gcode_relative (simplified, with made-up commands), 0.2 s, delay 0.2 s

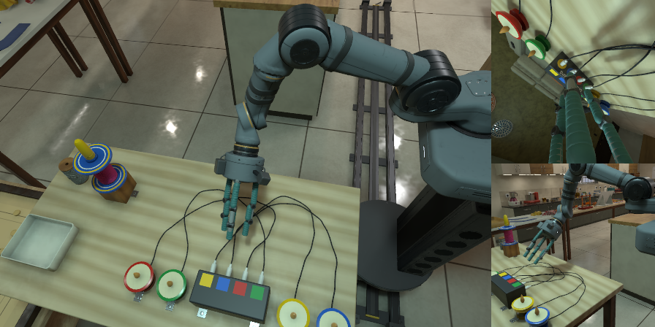R 576 350 124, 0 77 -64, 0 -64 -77, 51. Base. Camera 418 604 855, 20 -52 -83, -96 -26 -7

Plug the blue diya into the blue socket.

G91 G1 X0.2 Y0.7 Z0.1 A0.2 B-0.2 C0.2 S74.7
